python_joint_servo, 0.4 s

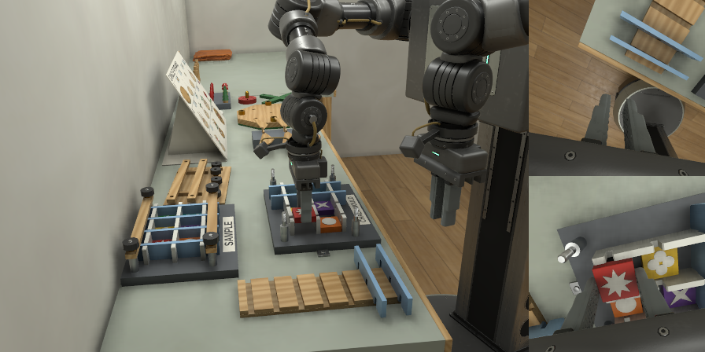R joints 98 -7 -115 76 -66 14 14, 532 19 823, 0 0 -100, -34 -94 0, 43. L joints 119 45 -120 125 -71 12 -19, 440 310 923, 0 0 -100, -9 -100 0, 17. Torso joints 663. Base. Camera 982 857 1304, -37 -85 -39, -91 41 -4
right.servo_j([1.718, -0.123, -2.010, 1.334, -1.156, 0.246, 0.250])
right.gripper.move(0.043)
left.servo_j([2.079, 0.783, -2.102, 2.175, -1.243, 0.202, -0.333])
left.gripper.move(0.017)
torso.move(0.663)
base.move(0.000, 0.000, 0.000)

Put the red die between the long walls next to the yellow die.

right.servo_j([1.700, -0.128, -2.020, 1.322, -1.147, 0.235, 0.245])
right.gripper.move(0.033)
